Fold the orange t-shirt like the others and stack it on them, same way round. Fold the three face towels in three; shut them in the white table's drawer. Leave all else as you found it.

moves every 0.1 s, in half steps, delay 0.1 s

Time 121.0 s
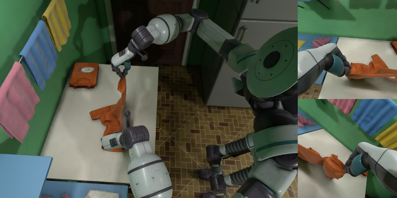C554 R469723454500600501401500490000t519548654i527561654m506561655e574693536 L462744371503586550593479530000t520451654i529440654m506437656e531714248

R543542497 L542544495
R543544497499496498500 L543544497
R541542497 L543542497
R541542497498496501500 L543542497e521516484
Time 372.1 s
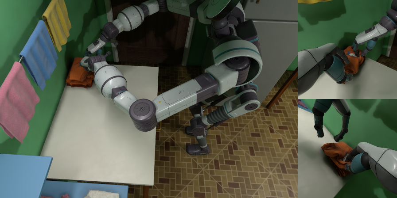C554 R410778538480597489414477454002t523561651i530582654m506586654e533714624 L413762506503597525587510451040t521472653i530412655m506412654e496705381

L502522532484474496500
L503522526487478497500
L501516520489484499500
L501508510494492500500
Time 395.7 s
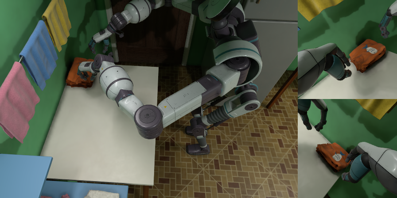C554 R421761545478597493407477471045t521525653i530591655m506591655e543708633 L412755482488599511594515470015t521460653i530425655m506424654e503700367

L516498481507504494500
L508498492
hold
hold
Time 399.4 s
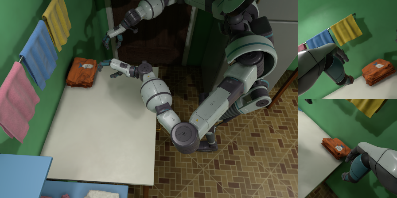C554 R443761557478597494407477473045t521525653i530591655m506591655e566708643 L442738479427566518565575488062t521483654i530401655m506401655e542718357

L504486491504500538500
L502486491502500539500
L502488493502500539500
L503488495503500536500e508532508
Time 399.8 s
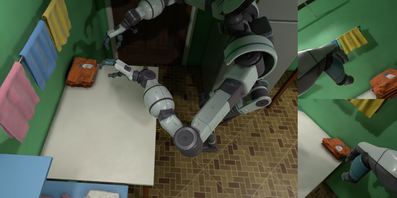C554 R443761557478597494407477473045t521525653i530591655m506591655e566708643 L443733476411541519540591490062t521483654i530401655m506401655e547727357

L501488498503500534500e505526509
L499492498501500529500e503520510
L498494499501500520500
L500498500501500512500
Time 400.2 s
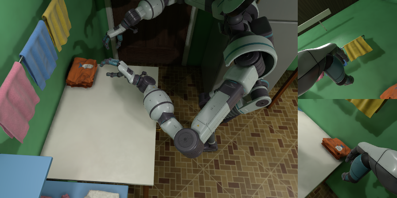C554 R443761557478597494407477473045t521525653i530591655m506591655e566708643 L443730476404520520519598491062t521483654i530401655m506401655e548731358

hold
hold
hold
hold
R501500496498500499500
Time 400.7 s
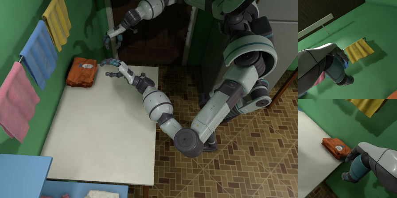C554 R443761557478597494407477473045t521525653i530591655m506591655e566708643 L443729476403517520515598492062t521483654i530401655m506401655e548732359

R502498491494502500500
R503496487489504499500
R504494484485504498500e501496502
R505494480482506496500e501492502
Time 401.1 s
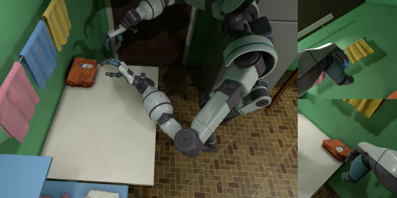C554 R443760555479597489406477476045t521525653i530591655m506591655e566709643 L443729476403517520515598492062t521483654i530401655m506401655e548732359

R506492476480506495500e501494502
R505488472476508494500e501494502
R506488469471508493500e500500500
R508486467469510492500e502498501
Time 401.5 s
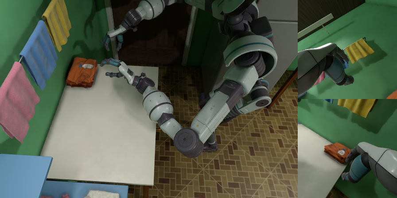C554 R444758548482594472404477485045t521525653i530591655m506591655e566707643 L443729476403517520515598492062t521483654i530401655m506401655e548732359

R509484464466510490500e503496503
R510478460462512489500e501494502
R512476460460512488500e503494503
R510470458455514487500e503494503
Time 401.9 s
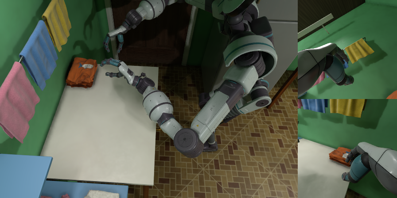C554 R447753538486585450401483499045t521525653i530591655m506591655e567706643 L443729476403517520515598492062t521483654i530401655m506401655e548732359

R511468458452514484500e503494503
R512466460451514480500e501494502
R511462462449514478500e503494503
R511460462446516477500e503494503
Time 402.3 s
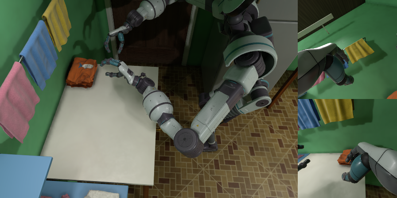C554 R449746530489568427401497512045t521525653i530591655m506591655e567705644 L443729476403517520515598492062t521483654i530401655m506401655e548732359

R511456464443516474500e503492503
R512452466443516472500e503492503
R509450471440516470500e503492503
R508448475437516467500e503492503
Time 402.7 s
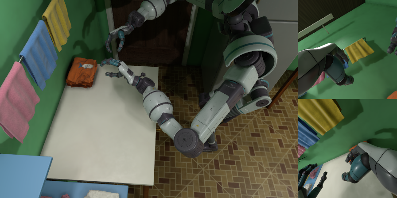C554 R452733521489530405406527520045t521525653i530591655m506591655e567703644 L443729476403517520515598492062t521483654i530401655m506401655e548732359

R507450481436514463500e503492503
R507450486436514461500e503492503
R504448491435514459500e503492503
R501450496433512458500e503492503
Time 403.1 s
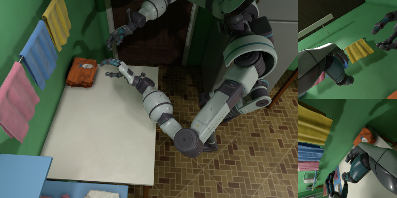C554 R452721517481489402420559509045t521525653i530591655m506591655e568702645 L443729476403517520515598492062t521483654i530401655m506401655e548732359

R498452501433512458500e503492503
R498456507432512456500e503494505
R498460509432510454500e503488505
R497466513431508452500e503490503
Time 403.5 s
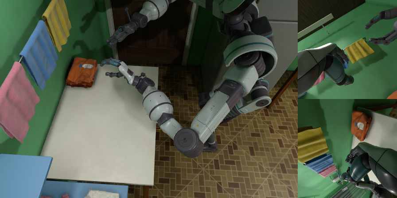C554 R451711519466457417440578484045t521525653i530591655m506591655e568701645 L443729476403517520515598492062t521483654i530401655m506401655e548732359

R494466516431508452500e503490503
R496472518429504453500e505494505
R495478522429504453500e502496501
R494482524429504453500e503490503
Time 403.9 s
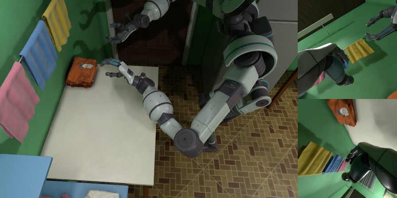C554 R449703524443437447466577446045t521525653i530591655m506591655e569698646 L443729476403517520515598492062t521483654i530401655m506401655e548732359

R494488524429502453500e503490503
R496490524430500456500e505492505
R496494524430500456500e502494501
R496498524431500458500e503494503
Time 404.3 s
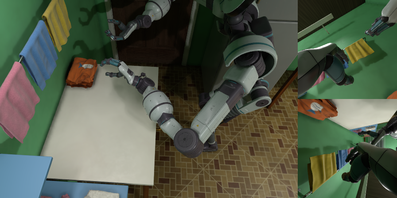C554 R447701531419444483489543410045t521525653i530591655m506591655e570696647 L443729476403517520515598492062t521483654i530401655m506401655e548732359

R496500524433500460500e502496501
R498502523434498462500e505496503
R500502523432498464500e505490505
R500506523435498466500e502494501 L500502500
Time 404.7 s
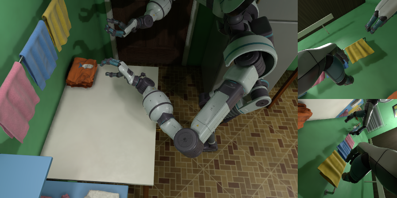C554 R446702537405468505496497400045t521525653i530591655m506591655e571695647 L443729476403517520515598492062t521483654i530401655m506401655e548732359

R500506523435498468500e502494501
R501506520438498471500e502494501
R503506520439500473500e503490503
R503504518442500476500e500494500
